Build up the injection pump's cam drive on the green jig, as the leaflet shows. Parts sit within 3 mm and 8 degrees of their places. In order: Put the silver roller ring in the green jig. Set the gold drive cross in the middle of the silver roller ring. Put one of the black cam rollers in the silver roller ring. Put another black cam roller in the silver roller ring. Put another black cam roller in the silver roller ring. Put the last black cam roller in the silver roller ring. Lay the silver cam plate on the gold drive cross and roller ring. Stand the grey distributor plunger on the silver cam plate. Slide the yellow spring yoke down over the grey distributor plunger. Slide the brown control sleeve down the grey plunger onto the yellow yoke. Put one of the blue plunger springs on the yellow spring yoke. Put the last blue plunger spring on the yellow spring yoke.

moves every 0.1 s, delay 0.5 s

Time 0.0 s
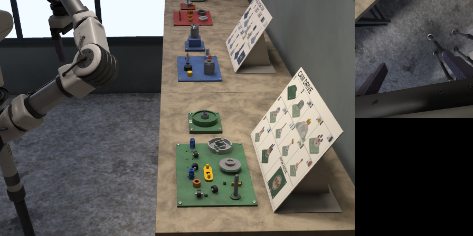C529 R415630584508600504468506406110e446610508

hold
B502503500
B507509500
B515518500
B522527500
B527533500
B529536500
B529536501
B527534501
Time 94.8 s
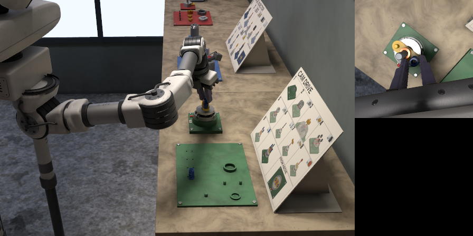C529 R524684608521595524576500435023e484641508

R490515447499507501500
R490515447500507500500
R490515447500507500503
R490515447500507501500
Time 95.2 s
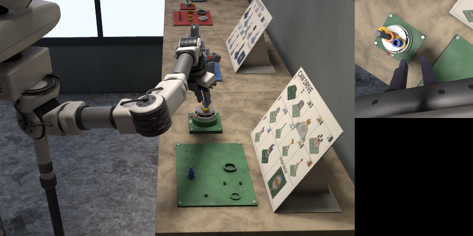C529 R521682592523595523571500430026e480639497

R490515447500507501500
R490515446499507500500
R490515447499507500503e461513468
R490514449500507500500
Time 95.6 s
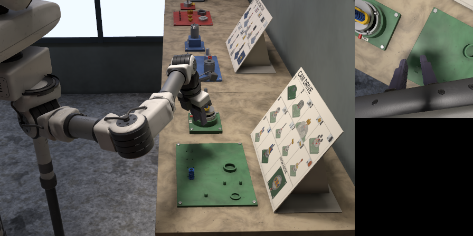C529 R516688570525595520563500423029e469642477

R491513453500507500500
R493510463500505500500
R496507476500503501500
R498503489
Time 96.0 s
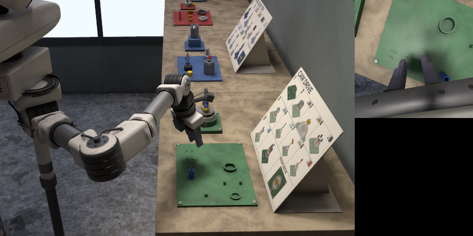C529 R512695547527595517555500417032e453646460

R500501496499501500500
hold
hold
R500507500
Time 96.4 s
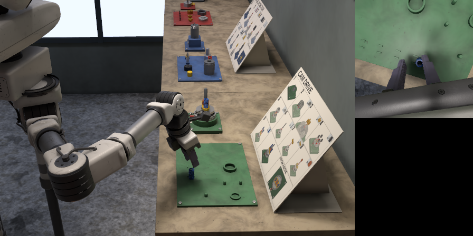C529 R508700529528595516548500412032e437652450

R499513499
R499515499
R500513500
R500508500
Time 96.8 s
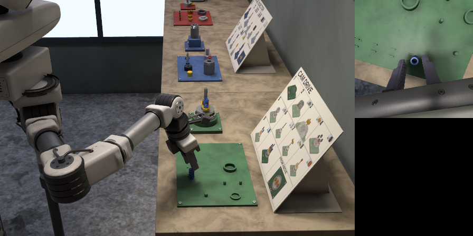C529 R508700527528595515547500412032e435652449

R500503500
hold
R500500500500500500480
hold
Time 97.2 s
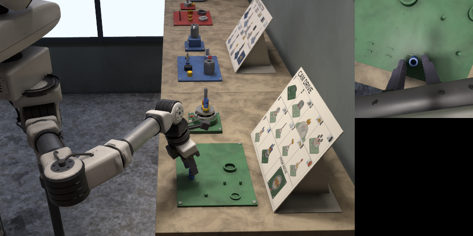C529 R508705527528595515547500412032e434654448

hold
hold
hold
hold
R500498500500500500493
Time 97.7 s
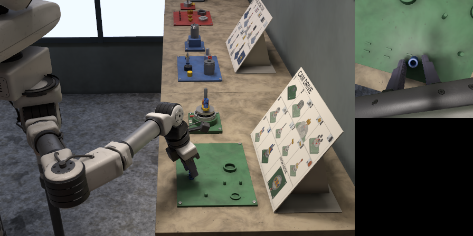C529 R508706527528595514547500412031e434655448

R500489500500500500504
R501479502500499500500
R503472513500496500500
R504469526500491500500
R506470537500487500500
R508473544500485500500
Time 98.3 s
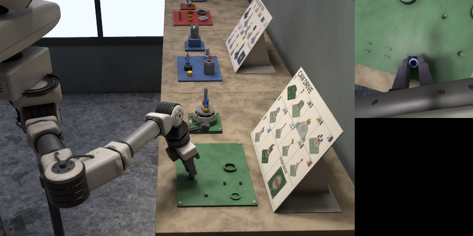C529 R508706527528595514547500412017e434655448

R508476547500484500500
R508476547500484500500
R507476547500484500500e535491531
R507476547500484500500e534491534
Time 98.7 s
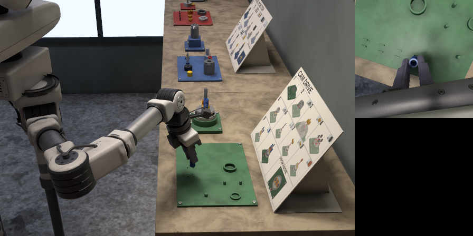C529 R509695532527595516552500415017e439649451

R508476547501485500500e531491535
R508476547501485500500e529490537
R508476547500484500500e527490539
R508475547500484499500e525489542
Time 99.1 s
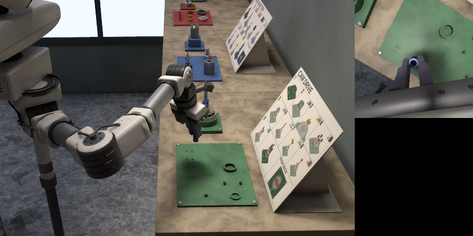C529 R512684552522595522570500429017e454643462

R507476547500484499500
R507476547501484500500
R508479547501484500500
R508483549500484500500
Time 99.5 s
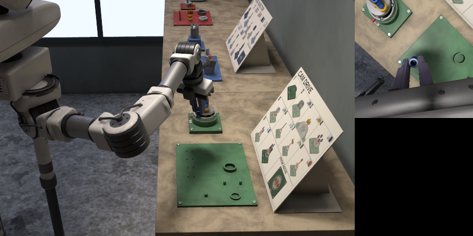C529 R516674572516595527585500447017e468639477

R508490550500484499500
R508499550500485499500
R507516541501488499500
R505533529501492500500
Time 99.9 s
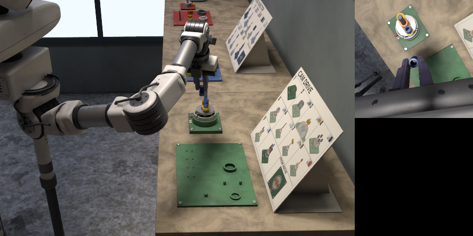C529 R519664592510595530595500468017e478635495

R504544514500496500500
R502544505
R500535500
R499524499
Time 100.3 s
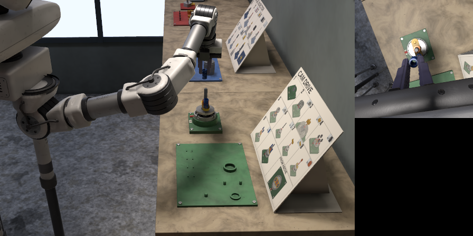C529 R522659613502595531600500492017e484633517

R500512499
hold
hold
hold
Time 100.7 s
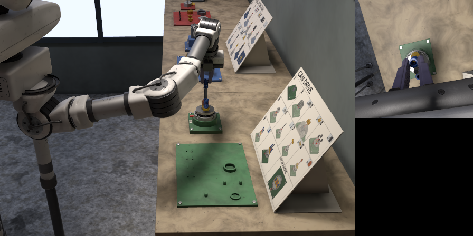C529 R524675621500595531600500499017e487641523

hold
R500501500
R500503500
R499507500
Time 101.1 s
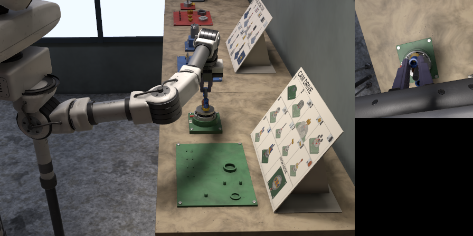C529 R524682621500595531600500499017e487644522

R499509500
R500510501
R500509501
R499506500
hold
R500500500
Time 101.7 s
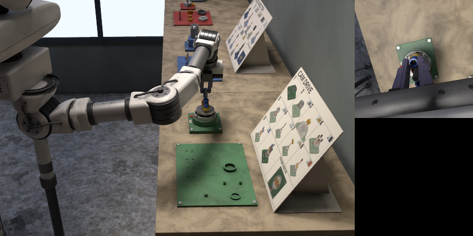C529 R524683621500595531600500499017e487645521

hold
R500500500501500500510
R500500500501500500505
hold
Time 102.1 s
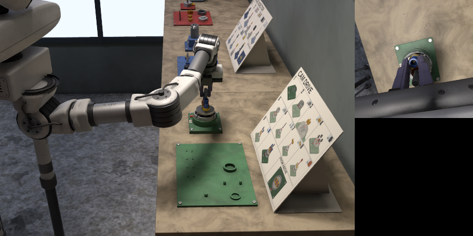C529 R524687621500595531600500499017e487647521

hold
hold
hold
R500498500
R500489500
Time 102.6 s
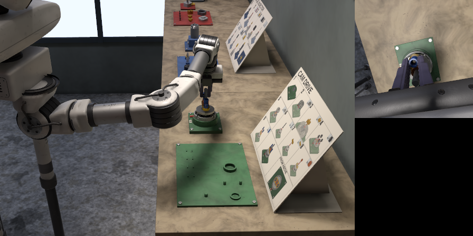C529 R524687621500595532600500499017e487647520

R499479499500500500507
R497470496500502500500
R495467491500505500526
R491467481500510500500
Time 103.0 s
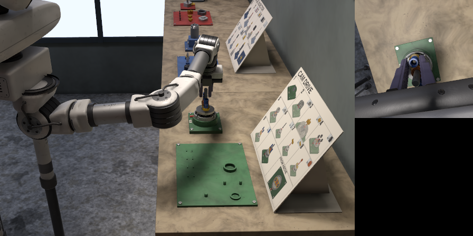C529 R524687621500595532600500499022e487647521

R487471473501513500540e492486470
R486475471501514500527e490489466
R487479474501514500519
R490485480501511500500
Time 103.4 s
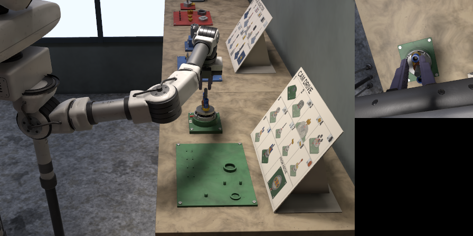C529 R523677620501595532600500497022e487643521

R494490487501507500500
R497495493
hold
hold
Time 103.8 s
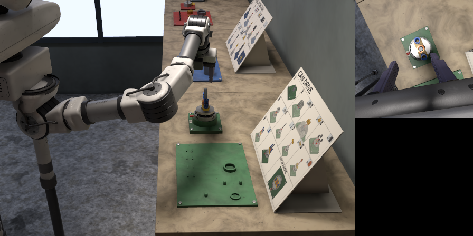C529 R518665609508594533598500479070e484636510

hold
hold
hold
hold
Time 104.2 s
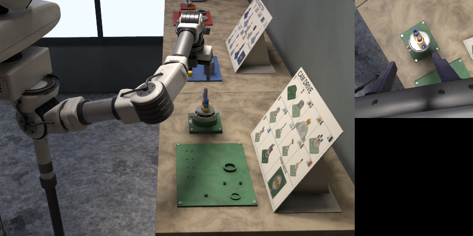C529 R515662604511594533595500470070e481633503

hold
hold
hold
hold
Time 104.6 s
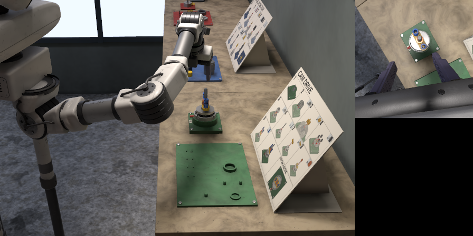C529 R515662604510594533595500470070e481633503

hold
hold
hold
hold
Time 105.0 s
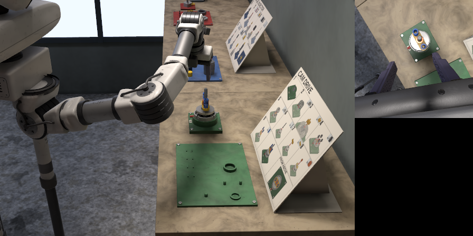C529 R515662604510594533595500470070e481633503

done
